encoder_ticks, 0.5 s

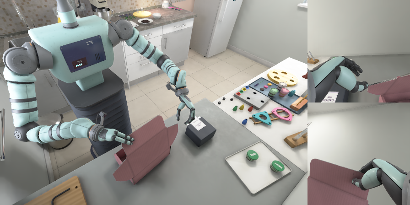R joints 18 29 -31 114 -9 -28 82, 506 -66 264, 62 62 -49, 66 -7 75, 0, tips 15 35 103, 17 46 106, 3 44 105. L joints 28 41 -21 103 58 -67 84, 547 188 212, 20 -62 -76, -96 -28 -2, 26, tips 13 -20 104, 18 -59 105, 4 -59 105. Torso joints 380. Base. Camera 797 -199 775, -53 46 -71, 65 76 0
2255,2376,1693,3342,1948,1727,2979,0,15,35,103,17,46,106,3,44,105,2365,2514,1813,3222,2711,1291,3003,26,13,-20,104,18,-59,105,4,-59,105,380,0,0,2048

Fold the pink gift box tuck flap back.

2134,2252,1759,3276,1711,1965,2896,0,15,36,103,17,45,106,3,45,104,2365,2512,1812,3221,2708,1291,3005,26,13,-20,104,18,-58,105,4,-59,105,379,0,0,2048
